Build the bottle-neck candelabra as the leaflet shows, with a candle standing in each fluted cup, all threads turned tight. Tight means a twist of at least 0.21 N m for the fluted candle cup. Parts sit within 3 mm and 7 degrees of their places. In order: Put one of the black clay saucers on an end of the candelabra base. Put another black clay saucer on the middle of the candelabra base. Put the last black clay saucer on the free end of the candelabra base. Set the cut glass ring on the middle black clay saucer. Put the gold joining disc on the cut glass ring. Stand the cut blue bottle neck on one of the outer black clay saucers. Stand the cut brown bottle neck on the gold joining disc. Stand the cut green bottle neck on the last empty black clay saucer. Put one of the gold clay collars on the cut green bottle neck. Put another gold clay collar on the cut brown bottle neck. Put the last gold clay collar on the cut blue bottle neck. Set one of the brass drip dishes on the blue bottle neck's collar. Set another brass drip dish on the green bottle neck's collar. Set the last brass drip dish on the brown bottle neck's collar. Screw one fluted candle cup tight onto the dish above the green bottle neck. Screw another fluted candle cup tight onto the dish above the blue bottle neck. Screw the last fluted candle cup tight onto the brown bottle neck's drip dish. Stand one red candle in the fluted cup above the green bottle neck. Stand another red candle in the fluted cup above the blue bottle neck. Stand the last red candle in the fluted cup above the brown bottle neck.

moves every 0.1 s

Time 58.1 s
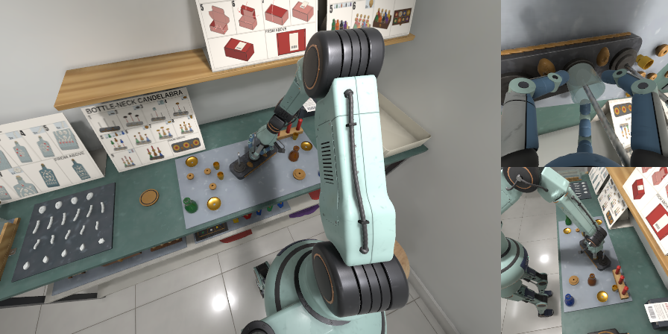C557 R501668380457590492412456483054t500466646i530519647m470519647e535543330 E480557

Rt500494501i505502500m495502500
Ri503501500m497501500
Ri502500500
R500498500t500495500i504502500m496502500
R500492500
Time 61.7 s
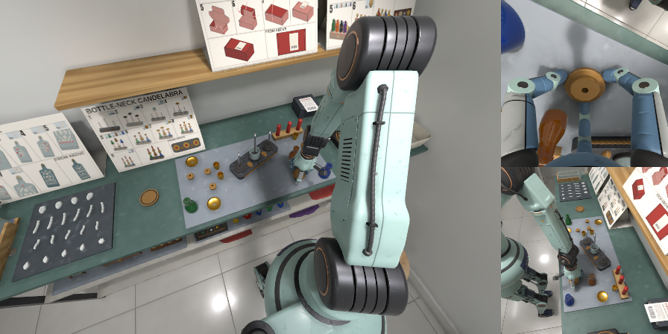C557 R552682360500600500402500478055t500464647i532518647m470518647e548537327 E480557

Rt500515496i482490494m516490494
Rt500516495i481489493m518489493
hold
Rt500514495
R500499500
R500495500
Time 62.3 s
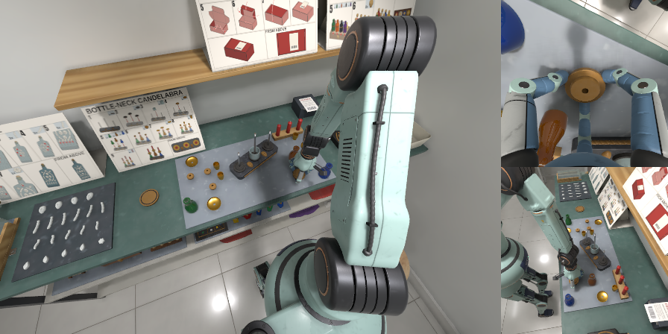C557 R552682359500600500402500478051t500467646i530517646m471517646e548537327 E480557

R498488501
R493477503
R488466505
R483460507
R479457509
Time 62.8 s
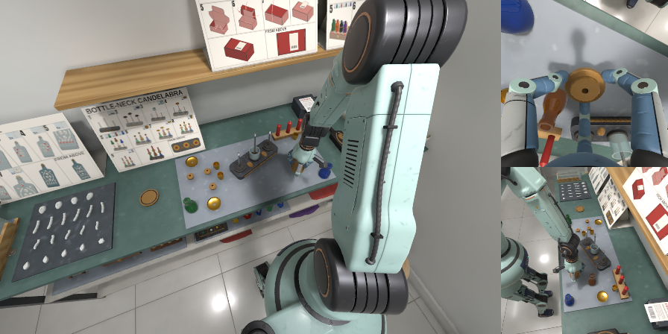C557 R547667362500600500402500478051t500467646i530517646m471517646e544528318 E480557

R478457510
R478457510
R475458512
R472460513
R468465515
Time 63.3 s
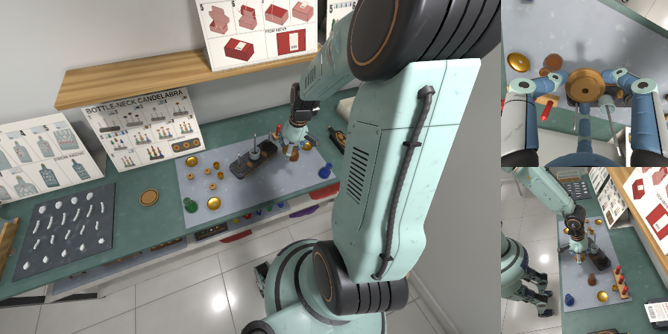C557 R534644368501600500402501478051t500467646i530517646m471517646e538519305 E480557

R464470516
R460476517
R458481517
R457486517
R459491516
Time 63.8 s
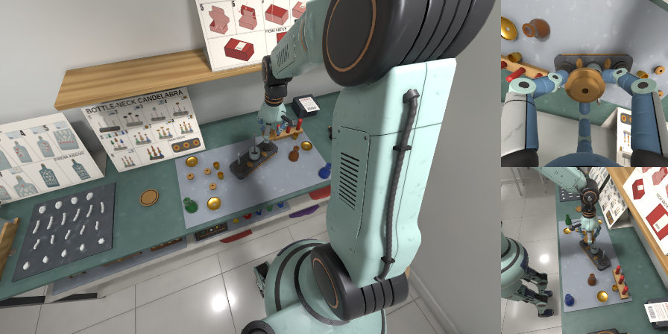C557 R512631376501600500402501478051t500467646i530517646m471517646e531520305 E480557

R466497513
R475501510
R487505506
R495507502
hold
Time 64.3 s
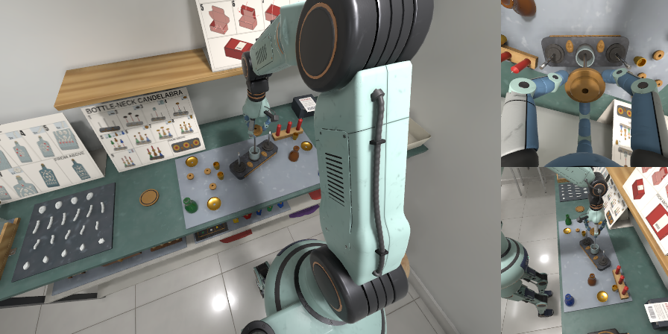C557 R500632380501600500402501478051t500467646i530517646m471517646e526524310 E480557

hold
R500500500
hold
hold
R500501500
R500503500
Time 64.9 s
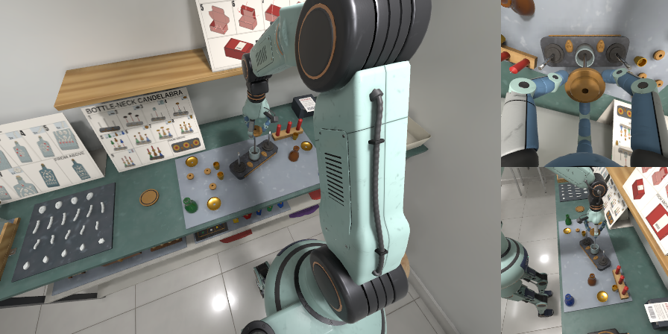C557 R500633380500600500402500478051t500467646i530517646m471517646e526524310 E480557

R500504500
R500504500
R500503500
R500503500
R500504500
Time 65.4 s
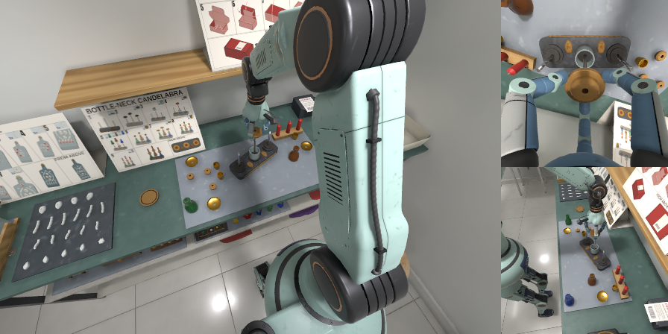C557 R500635380501600500402500478051t500467646i530517646m471517646e525525311 E480557

R500504500
R500504500
R500504500
R500504500
R500504500
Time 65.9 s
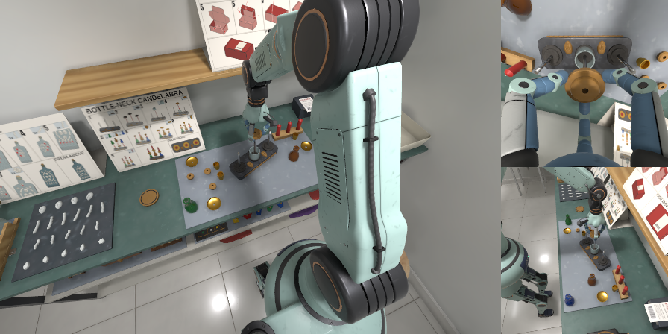C557 R500638380500600500402500478051t500467646i530517646m471517646e525526311 E480557

R500504500
R500504500
hold
hold
hold
R500504500
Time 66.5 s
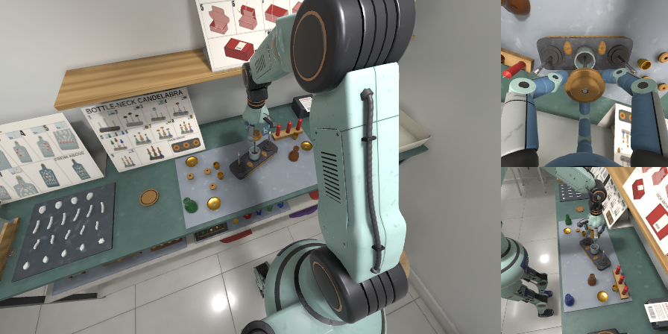C557 R500639380501600500402500478051t500467646i530517646m471517646e525526312 E480557

R500511500
R500521500
R500530500
R500534500
R500532500
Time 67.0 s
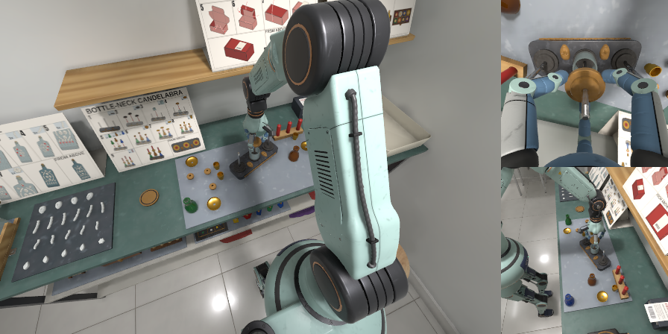C557 R500651380501600500402500478051t500467646i530517646m471517646e523531318 E480557

R500524500
R500515500t500510497i486492495m513492495
R500507500t500503499i495497499m505497499
Rt500499500i501501500m499501500
Rt500497500i503502500m497502500
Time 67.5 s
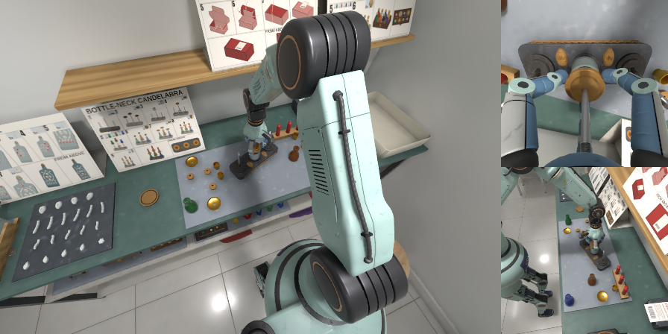C557 R500659380500600500402500478054t500465646i531518647m470517647e522535321 E480557

Rt500496500i504503500m496502500
Rt500494500i504502500m495503500
Rt500496500m496502500
Ri501500500
Rm499500500
hold
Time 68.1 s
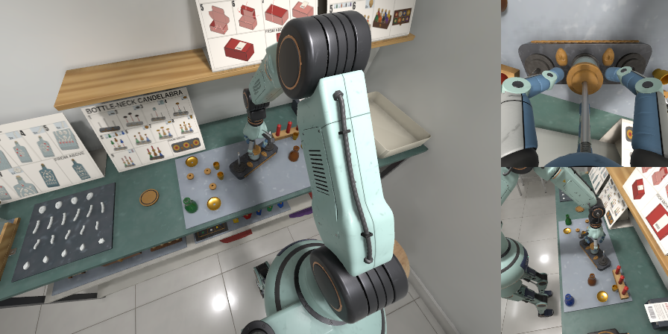C557 R500659380500600500402500478065t500460646i535520647m465520647e522535321 E480557

hold
R502495500
R505491499
R515488498
R527486496t500505500i495497500m505497500
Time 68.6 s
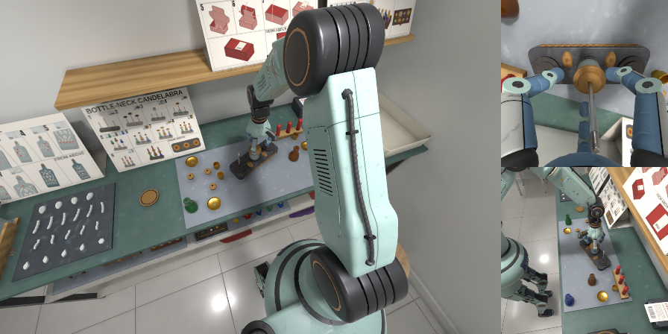C557 R505655380500600500402500478065t500460646i535520647m465520647e524533319 E480557

R539485494t500512500i489494500m510494500
R547486493m510494500
R550489491t500502500i497498499m503498499
R550494489500500500500t500506498i491495497m509495497
R550500487t500502499i497498499m503499499
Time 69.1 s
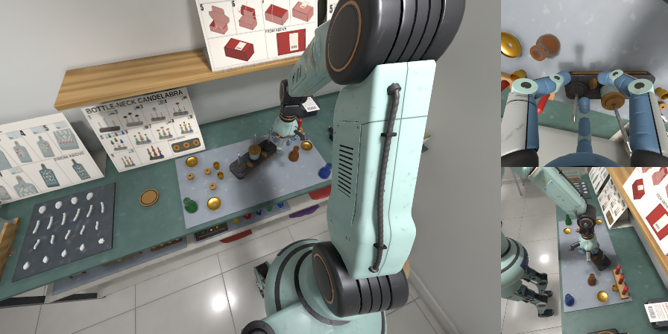C557 R531649376499600500402499478039t500471646i523514645m476514645e536525313 E480557

R550505485t500508498i491495497m509495497
R550508484t500510497i488493495m512493495
R550509483t500499501i500500501m500500501
R550508484t500502500i496498500m503498500
R550508484t500494503i508505504m492505504
